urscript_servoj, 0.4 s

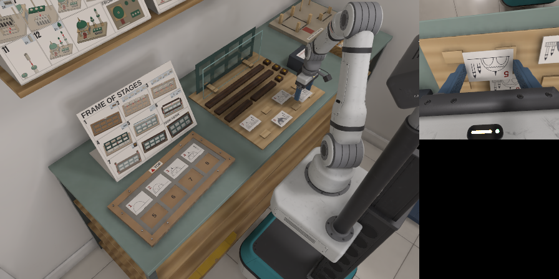R joints 44 26 121 -1 33 -44, 377 -312 73, 0 -1 -100, -1 100 -1, 81. Torso joints 490. Base. Camera -80 797 1129, 42 -46 -78, -72 -69 2
servoj([0.7744, 0.4488, 2.1089, -0.0102, 0.5740, -0.7713])
rq_move(67)
set_torso([0.490])
set_base([0.000, 0.000, 0.0000])

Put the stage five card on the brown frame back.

servoj([0.5085, 0.3192, 2.3196, 0.0055, 0.4990, -0.5288])
rq_move(81)
set_base([0.000, 0.000, -0.0001])
